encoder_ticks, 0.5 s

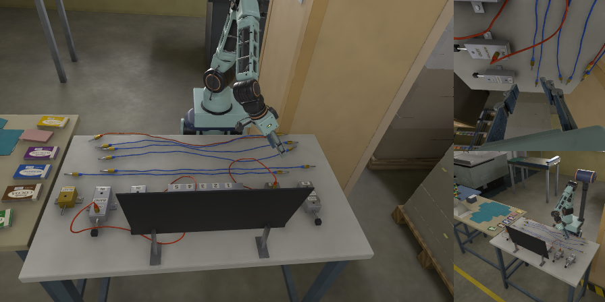R joints -55 12 -54 120 49 62 47, 412 190 1079, 2 53 -85, -95 -25 -18, 58. Torso joints 373. Base. Camera 1202 -153 1809, -72 14 -68, 11 99 9
1417,2181,1433,3412,2604,2749,2581,58,373,0,0,2048

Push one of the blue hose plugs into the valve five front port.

1587,2322,1477,3485,2857,2898,2408,58,372,0,0,2048
